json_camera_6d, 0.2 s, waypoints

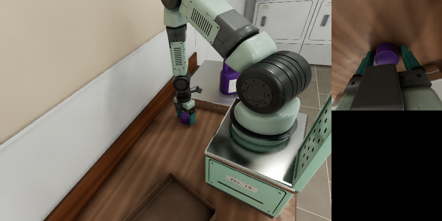R 101 38 881, 15 75 65, -65 -42 64, 77. Camera 629, -15 -75 -64
{"arm": {"position": [0.101, 0.038, 0.881], "rotation": [-0.748, 0.512, -0.423, -0.647, -0.420, 0.636], "gripper": 0.077}}

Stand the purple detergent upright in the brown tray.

{"arm": {"position": [0.101, 0.036, 0.879], "rotation": [-0.753, 0.507, -0.419, -0.641, -0.423, 0.640], "gripper": 0.077}}
